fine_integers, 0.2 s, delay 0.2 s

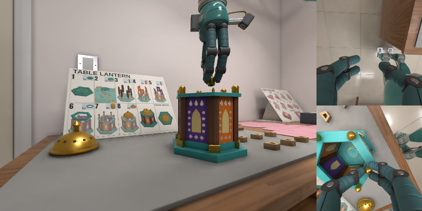R 410 -271 190, 0 1 -100, -88 48 0, 5, tips 0 -16 145, 12 6 146, -12 6 147. L 327 323 235, 0 0 -100, 0 -100 0, 35, tips 0 27 145, 12 -25 146, -12 -25 146. Base. Head -25 0. Camera 180 -38 125, 91 -42 0, -42 -91 0
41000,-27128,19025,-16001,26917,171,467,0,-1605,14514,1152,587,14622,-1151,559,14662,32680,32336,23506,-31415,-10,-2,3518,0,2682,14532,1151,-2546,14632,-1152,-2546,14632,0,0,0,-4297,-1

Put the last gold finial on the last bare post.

40765,-27154,18599,-16005,26906,184,0,0,-926,14230,1152,33,14428,-1152,-122,14372,32679,32356,23506,-31416,-9,-8,3574,0,2748,14532,1151,-2597,14615,-1152,-2597,14615,-6,1,0,-4291,-1
